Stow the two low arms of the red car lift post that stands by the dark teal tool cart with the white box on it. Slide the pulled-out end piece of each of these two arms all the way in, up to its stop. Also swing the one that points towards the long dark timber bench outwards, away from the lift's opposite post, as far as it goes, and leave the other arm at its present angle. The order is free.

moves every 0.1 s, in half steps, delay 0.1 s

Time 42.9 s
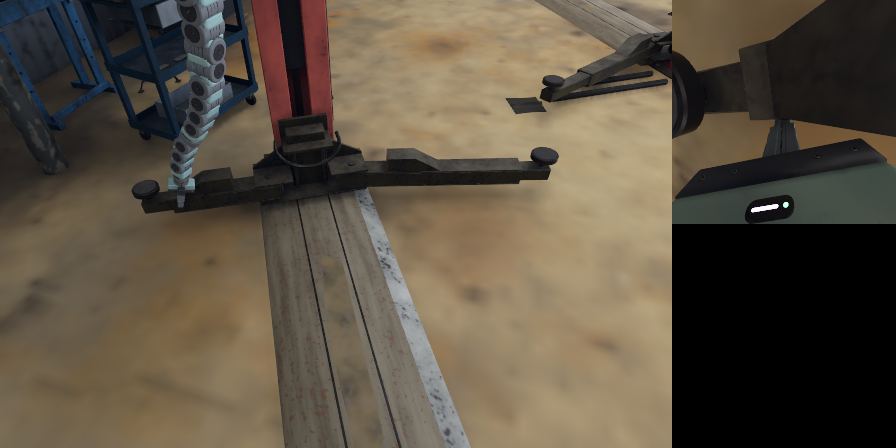C543 R303826646468595508592529526000e358712629

R491494523
R491494521
R492492515504500503540
R497482494504500503540
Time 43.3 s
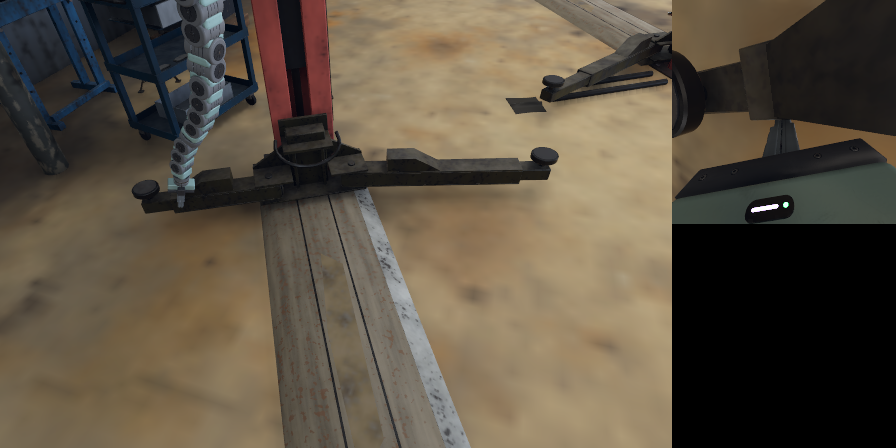C543 R303826646468594509592529526000e358712629

R504470469502500502540
R521458445498500502540
R528448434498500502540
R532436437498500500540
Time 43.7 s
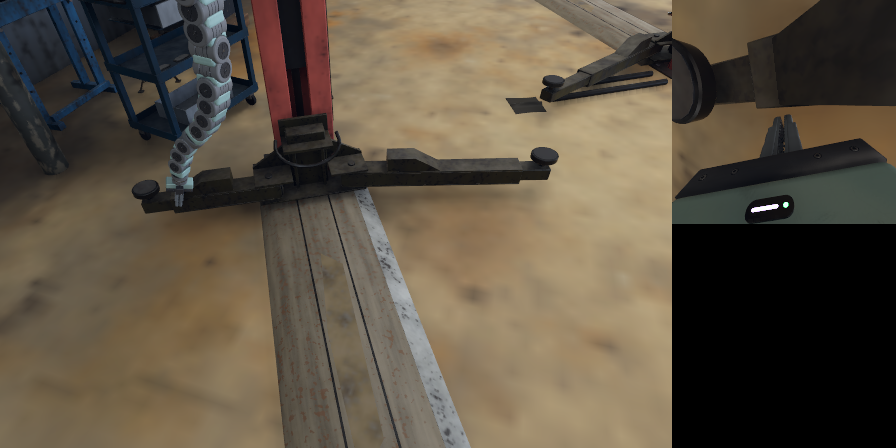C543 R304820641467594509592530526009e367712621

R531424442496500501540
R530416448496498501540
R530414454496498501540
R523418463496500501540
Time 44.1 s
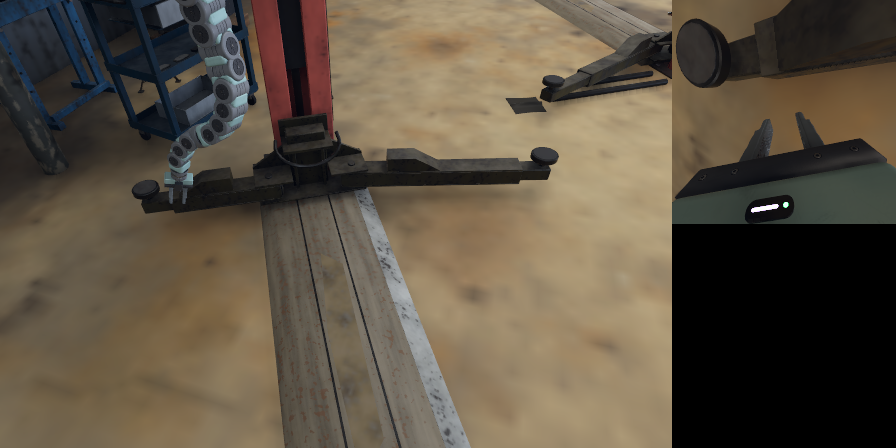C543 R311804628467594506592531526045e381708607

R520424469496500501540
R513428476496500501540
R510434481498500500538
R505456489498500500500e513482492
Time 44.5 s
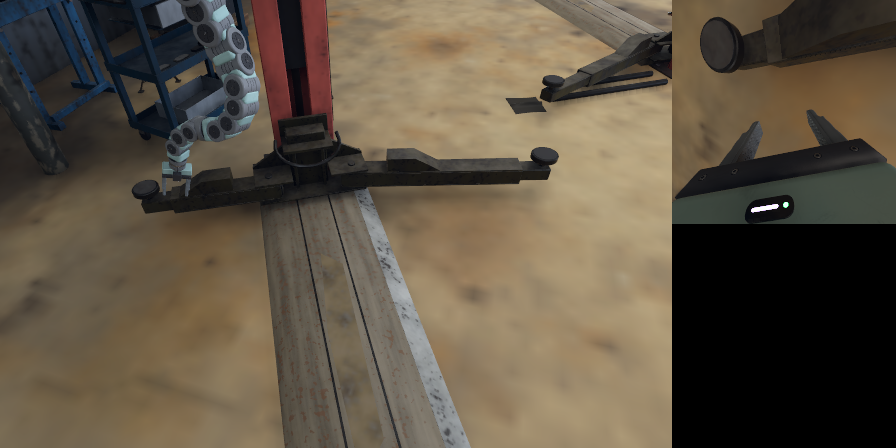C543 R315787621466594503591532525081e389701599

hold
R502498502
hold
hold
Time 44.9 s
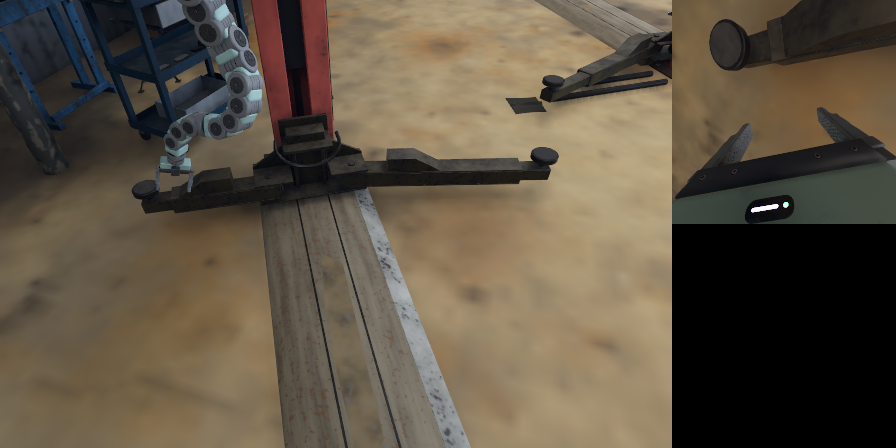C543 R315782619466594502591533525110e391699598

hold
hold
hold
hold
